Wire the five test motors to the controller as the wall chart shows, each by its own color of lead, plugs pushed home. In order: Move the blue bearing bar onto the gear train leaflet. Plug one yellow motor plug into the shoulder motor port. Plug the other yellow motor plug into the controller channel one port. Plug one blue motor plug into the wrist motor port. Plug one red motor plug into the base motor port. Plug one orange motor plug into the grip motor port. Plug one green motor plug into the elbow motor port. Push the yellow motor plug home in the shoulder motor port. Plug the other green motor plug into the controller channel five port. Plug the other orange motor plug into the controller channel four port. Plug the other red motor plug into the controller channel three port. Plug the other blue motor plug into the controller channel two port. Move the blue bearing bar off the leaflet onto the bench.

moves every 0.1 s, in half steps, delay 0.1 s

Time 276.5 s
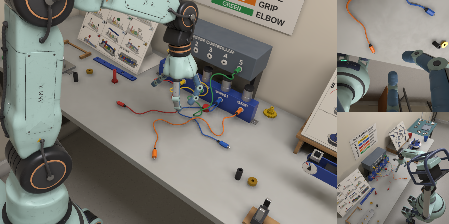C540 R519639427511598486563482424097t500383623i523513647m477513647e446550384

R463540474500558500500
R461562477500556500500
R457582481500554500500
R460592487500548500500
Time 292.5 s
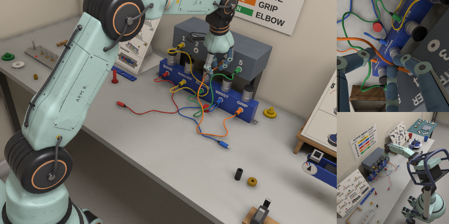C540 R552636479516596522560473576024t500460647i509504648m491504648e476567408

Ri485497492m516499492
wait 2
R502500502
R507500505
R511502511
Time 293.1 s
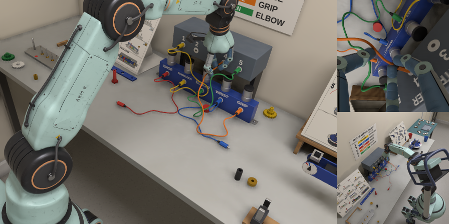C540 R552636479516596522560473576023t500460647i509504648m491503648e476567409

R516502516
R517502520
R517502522
R514502518i495513501m502514502
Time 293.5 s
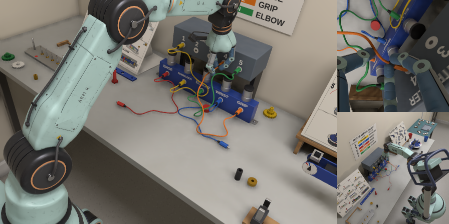C540 R554637481515597521560474576024t500460647i510496646m492496645e478570411

R507502511i497514502m500516503
R496500497i499515502m497517504
R488500487i499515502m496518504
R493500489i498515501m498517503
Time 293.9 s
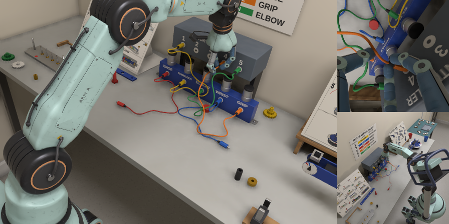C540 R554637481515597521560474576024t500460647i510500646m490500646e478570411

R498500496i495513500m502515501
hold
Ri496493498m506492497
Rt500489500i507501500m493503500
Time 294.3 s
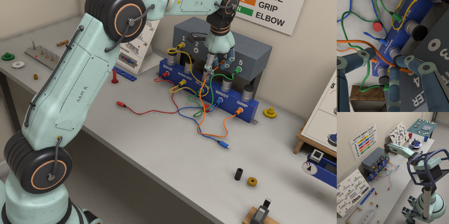C540 R552637479515596521560474576030t500460647i510510648m489510648e477568409

Rt500479500i508504499m493504499
Rt500480500i505508499m495508499
Rt500476497i505509499m494509500
Rt500475494i507505500m494504500
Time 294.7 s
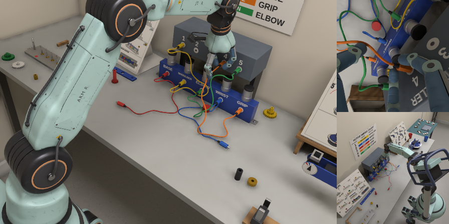C540 R553637480516596522560473576049t500442647i516512647m484512647e477568409

Rt500476493i506500500m495500500
Rt500483494m497497499
Rt500489496i502498500
Rt500492497
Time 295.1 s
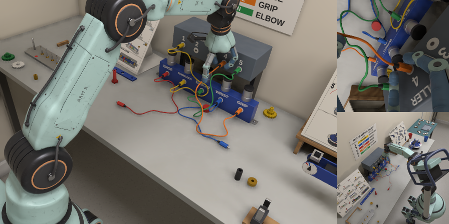C540 R553637480516596522560473576077t500414640i522515647m478515647e477568409

Rt500493498i501499500
Rt500494498
Rt500494498
Rt500493497
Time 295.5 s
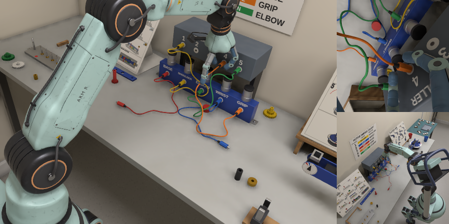C540 R553637480516596522560473576083t500404637i523513647m478514646e477568409

R500496500t500493497
R500478496498500500500t500493496
R497458488496500500500t500493495
R480444470494500503500t500492494
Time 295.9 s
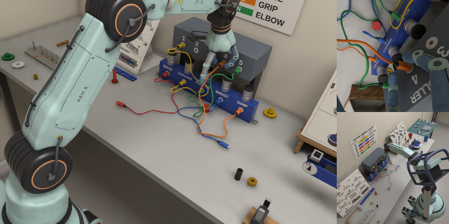C540 R553634479516596521560474576089t500395633i523513647m478514646e477568409

R462438454495500505500t500493494
R437450447493490507500t500494494
R417470452493478505500t500495495
R412496477494464503500
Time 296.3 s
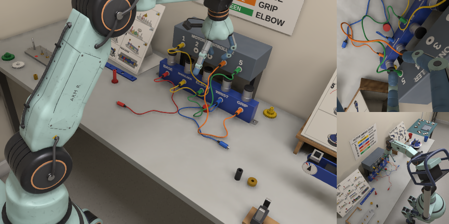C540 R545622470513598518558478579095t500386626i523513647m478514646e470562403

R411516501496452502500
R413528513496448502500
R415528514496446502500
R413528515498446502500
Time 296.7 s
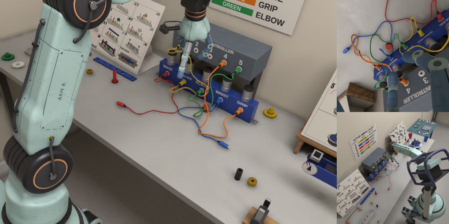C540 R525624469506598518530481594098t500382622i523513647m478514646e459555396

R415528516498446502500
R415526516498446500500
R415528516498446500500
R417530514498448502500
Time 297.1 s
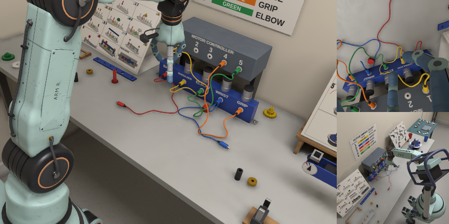C540 R506630472499598517489483598098t500382622i523513647m478514646e454553393

R419534514498448502500
R425550511498446502500
R432568506500448502500
R444588503500452502500
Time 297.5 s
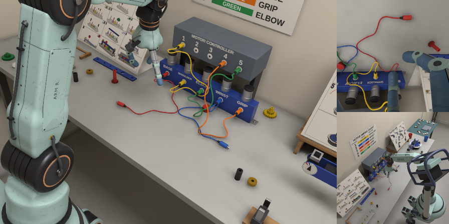C540 R488639475492599514451484586098t500382622i523513647m478514646e452553392

R456598499500456500500
R468594498500462500500
R475582495500468502500
R481566496500474502500
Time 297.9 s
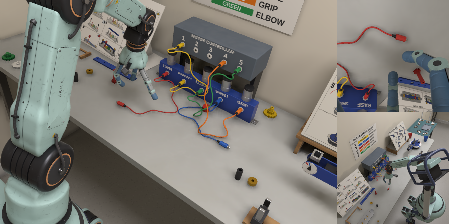C540 R478659475488599511426484565098t500382622i523513647m478514646e454555398

R486548498500482500500
R492526499
R498508498500498500500
hold
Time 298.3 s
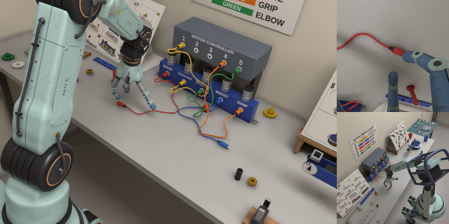C540 R474670474486599509417484554098t500382622i523513647m478514646e455557403

hold
R500514498
R500530496500498500500
R500532496
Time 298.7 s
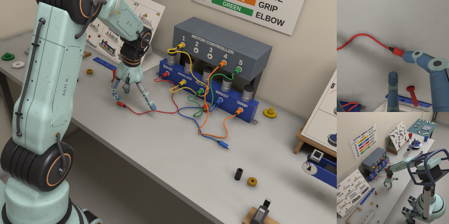C540 R474671474486599509417484554098t500382622i523513647m478514646e456557403

R500528498
R498526498
R498522498
R500512498
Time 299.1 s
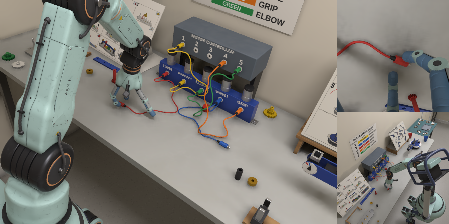C540 R474678473486599508417484553098t500382622i523513647m478514646e457559406

hold
hold
hold
Ri493496501m507495501
hold
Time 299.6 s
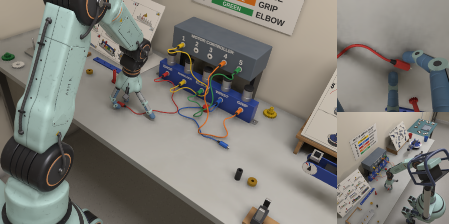C540 R474679473486599509417484553097t500382622i523513647m478514646e458559407

Ri493496501m507495501
Ri491495500m508495500
Ri492495499m508496499
Rm506497499
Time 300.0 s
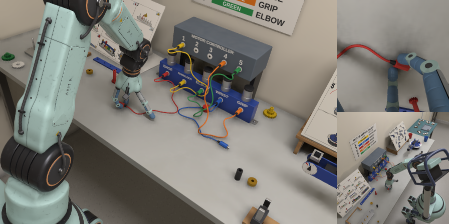C540 R474679473486599509417484553083t500382622i514508648m486507648e458559407

R500502500i491495497m509496498
R500502500i487494494m512495496
Ri484494493m514495494
Ri482495491m517495492
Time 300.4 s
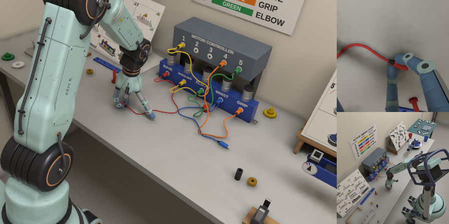C540 R474679473486599509417483553080t500382622i513505648m488505649e458559407

Ri481497491m518497491
Ri480499491m519499491
R502500500t500520517i488496486m512496486
R504484498t500547525i488496485m512496485
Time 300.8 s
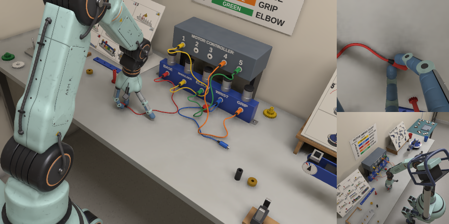C540 R474679473486599509417483553079t500383623i512505648m488504648e458559407

R505462495t500543520i488496486
R509444493t500530507
R511436493t500524501
R511436493t500521500
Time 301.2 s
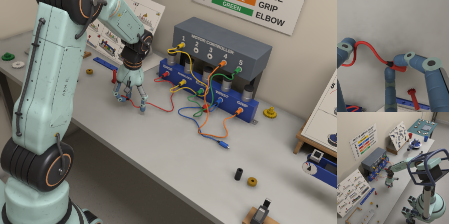C540 R476670472486599509417483553047t500431646i513503640m489501640e456557402

R509440495t500518500
R507450495t500513500
R505462495t500512496
R506474497t500512492
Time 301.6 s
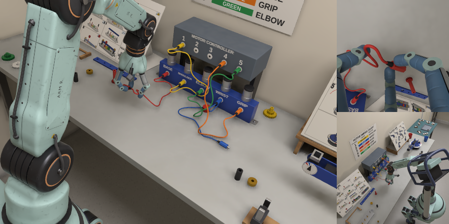C540 R478658470486599509417483553032t500453646i513503640m489500639e453554396

R504482498t500512489
R502490500t500514490
hold
hold
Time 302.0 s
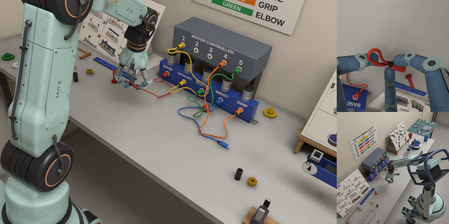C540 R478654470486599509417483553021t500469634i513503640m489500639e452553394

hold
Rt500500502
Rt500498507
Rt500499504
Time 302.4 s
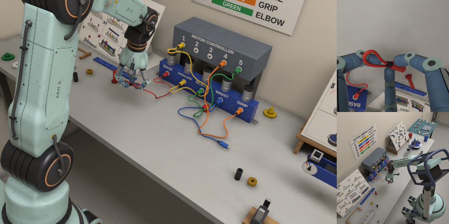C540 R478654470486599509417483553019t500472635i513503640m489500639e452553394

Rt500500502
hold
Rt500500501
Rt500499502
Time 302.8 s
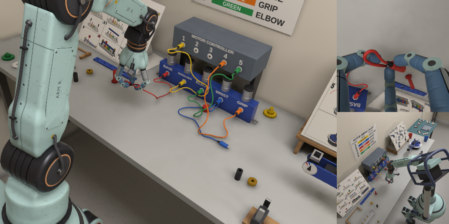C540 R478654470486599509417483553020t500471638i513503640m489500639e452553394

hold
hold
hold
hold
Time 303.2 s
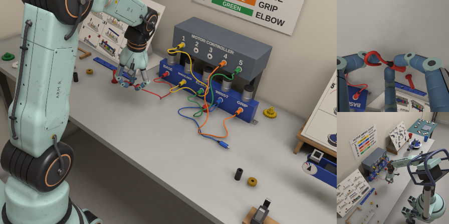C540 R478654470486599509417483553021t500470640i513503640m489500639e452553394

hold
hold
hold
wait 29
R511490495502510502500
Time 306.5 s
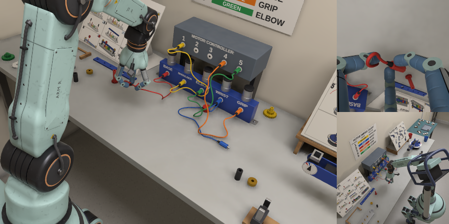C540 R478654470486599509417483553021t500470640i513503640m489500639e452553394

R527478489507522505500
R542464485509536509500
R552454480512546513500
R558448477514552512500
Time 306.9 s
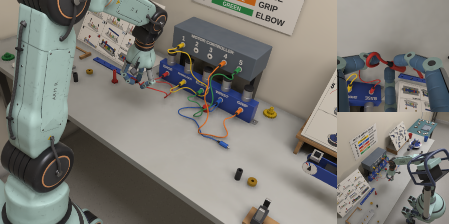C540 R485649468483597517430476568021t500470640i513503640m489500639e451552391

R562446476515554510500
R560448479517554508500
R560450481517552506500
R563452488515554504500
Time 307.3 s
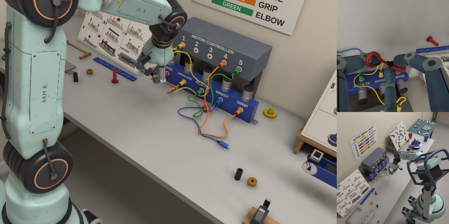C540 R499637463487593535465462586021t500470640i513503640m489500639e447551385

R566458498512554503500
R568468514508556501500
R572478527506558499500
R575482537502556498500
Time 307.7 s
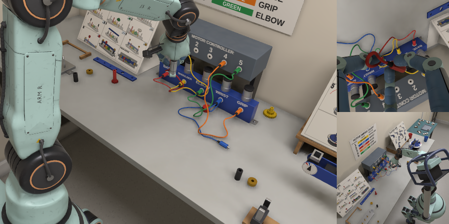C540 R514628465501589545503455589021t500470640i513503640m489500639e446550384

R576484541502556498500
R576484543502556498500
R571486540502554498500
R556488533502544498500
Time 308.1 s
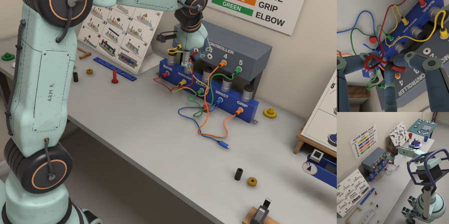C540 R531625473520589541540455580021t500470640i513503640m489500639e453552390

R539492523500530498500
R522496511500516498500
hold
hold
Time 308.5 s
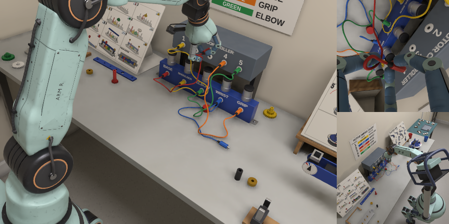C540 R539624478528589536554454571021t500470640i513503640m489500639e458555395

hold
hold
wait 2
R497516504498498502500
R493536511497494504500
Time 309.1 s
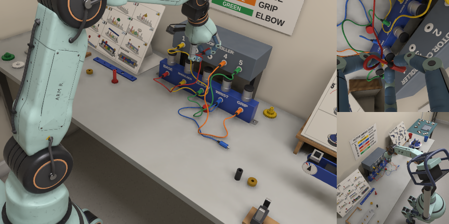C540 R539623477528589536554454571021t500470640i513503640m489500639e458555395

R495552521495490507500
R497558529493488507500
R506544532495488507500
R514526531497490504500
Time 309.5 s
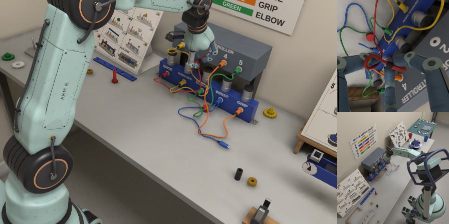C540 R538634481522591534551459576021t500470640i513503640m489500639e463558400

R518510528496494502500
R517504524498496502500
R512502515
R504500503500498500500
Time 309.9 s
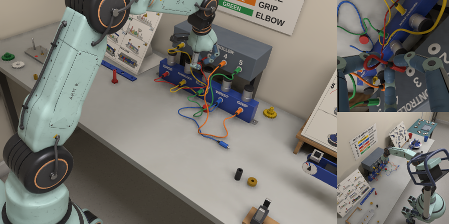C540 R541637488518593533548463580021t500470640i513503640m489500639e469562406

R500498500
hold
hold
R502498504500502500500
R505498507498502500500
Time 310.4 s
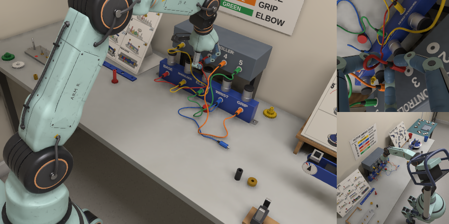C540 R541637488517593533547463580021t500470640i513503640m489500639e469563407

R505500509
R507500509
R507500509
R507502511
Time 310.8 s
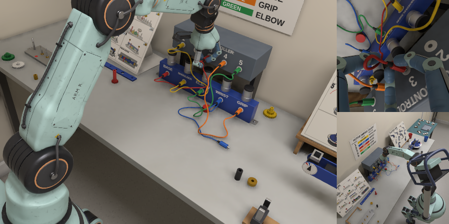C540 R542637490517593532548464580021t500470640i513502640m489500639e471564408

R510502513
R512502513
R512502513
R510502513
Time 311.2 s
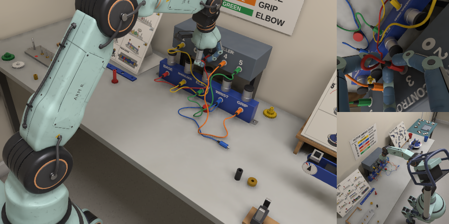C540 R544637492517593532548464580021t500470640i514499639m489496637e472566410

R503502506
R496500497
R496500497
hold
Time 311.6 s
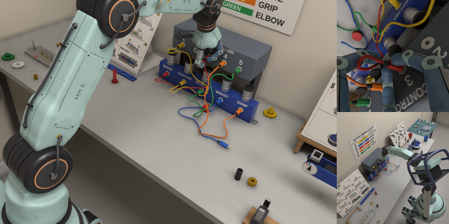C540 R544637492518593532547464580021t500469640i513499639m489496637e472566410

hold
Rt500499501i507504499m492505501
Rt500498502i506506499m493508502
Rt500497503i505508499m493510502
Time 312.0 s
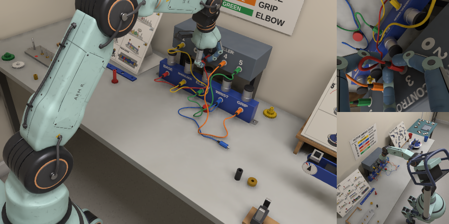C540 R544637492518593532548464580022t500470641i514501639m488498637e472566410

R500502500i508509504m490511505
Rt500498501i501504504m497505504
Rt500499501i498500503m503502503
Rt500498502i497499503m508501502
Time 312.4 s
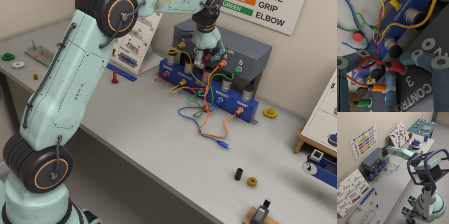C540 R543637492518593532548463580037t500466644i521510641m479508642e472566410

Rt500496502i500500503m510501501
R500500500t500496502m507501502
Rm500502503
Rm493503503
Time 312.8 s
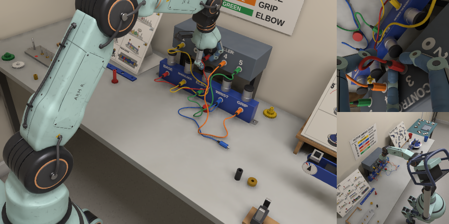C540 R544637492518593532548463580034t500462646i520510644m487508644e472566410

Rm487503501
Rm490499498
R498498498496504502500m490499498
R493496495494508503500m493501497
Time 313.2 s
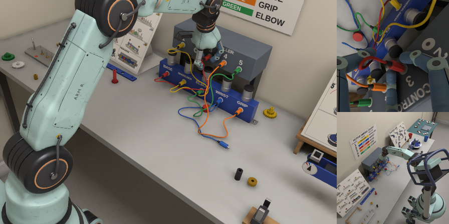C540 R543637492518593532548463580041t500461647i520510645m478508646e472566410

R489496491493512505500i499500501m502502500
R486494488491514505500m507502502
R487496490491514505500i498501501m508501502
R489496491493512505500m506500502
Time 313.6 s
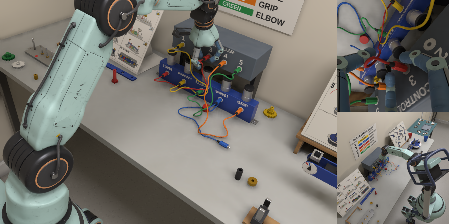C540 R541636490517595525555469578042t500461647i520510645m476510645e471566410

R493498495494508503500i499500501m503500501
hold
hold
hold
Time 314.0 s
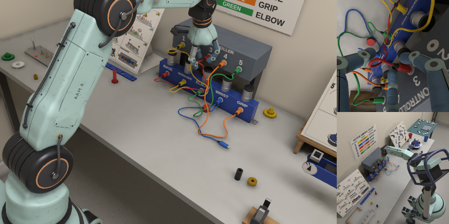C540 R540636488516596520560474575039t500461647i519510646m481510647e471566411

Ri493496501m508496501
hold
Ri492496500m508496500
Ri493496499m509495498
Rm510495497
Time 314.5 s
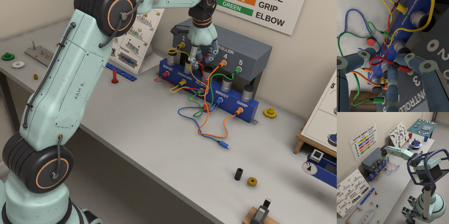C540 R540636488516597520560474575029t500461647i512507648m487507648e471566411

Ri491496498m511496497
Ri488495496m512496496
Ri486495494m513497495
Ri483494491m514498493
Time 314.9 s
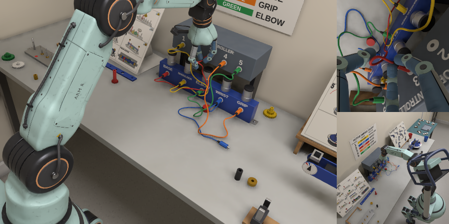C540 R540636488516597520560474575023t500461647i510505649m492503648e471566411

Ri484496491m511501494
Ri484497492m509504496
hold
hold
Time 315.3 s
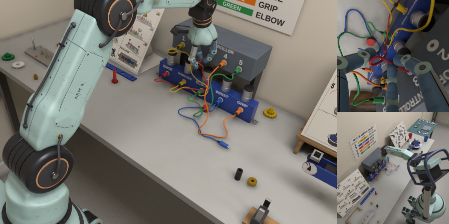C540 R540636488516597520560474575023t500461647i509504648m491504648e471566411

R504500501
R509500505
R513502510
R516502516
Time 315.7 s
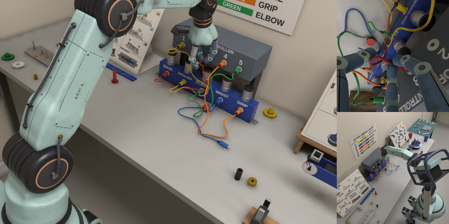C540 R540636488516597520560474575023t500461647i508503648m490503648e472566411

R519502522
R519502524
R514502518502500500500i500510501m505509500
R510502513i502517503m506512500
